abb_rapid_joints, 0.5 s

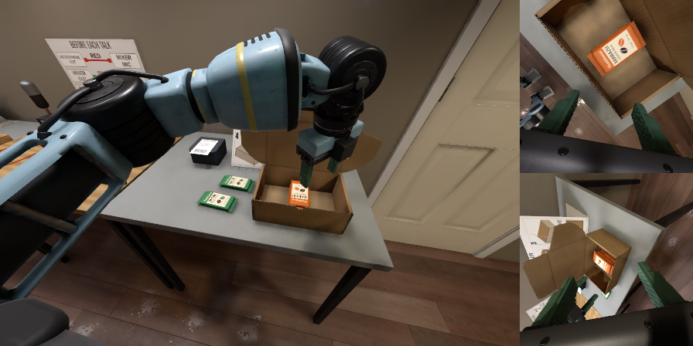R joints 106 79 -35 129 100 -78 108, 450 -295 287, 57 42 -71, -59 -40 -71, 80. L joints 137 5 -85 77 -86 95 -64, 549 -37 198, 15 -3 -99, 68 -72 13, 70. Torso joints 314. Base. Camera 226 20 445, 75 19 -63, 24 -97 0
T_ROB_R: MoveAbsJ [105.6,79.2,-34.6,129.3,100.3,-78.0,108.2], vmax, fine, tool0;
T_ROB_R: g_MoveTo 80.0;
T_ROB_L: MoveAbsJ [136.8,5.2,-84.9,76.9,-85.7,94.6,-63.7], vmax, fine, tool0;
T_ROB_L: g_MoveTo 70.2;
Set_torso [313.7];
Set_base [0.0,0.0,0.0];

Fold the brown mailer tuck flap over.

T_ROB_R: MoveAbsJ [105.8,79.0,-34.6,129.3,100.1,-78.2,108.4], vmax, fine, tool0;
T_ROB_L: MoveAbsJ [136.8,5.3,-84.9,77.0,-85.7,94.6,-63.7], vmax, fine, tool0;
Set_base [-1.7,-26.9,2.3];
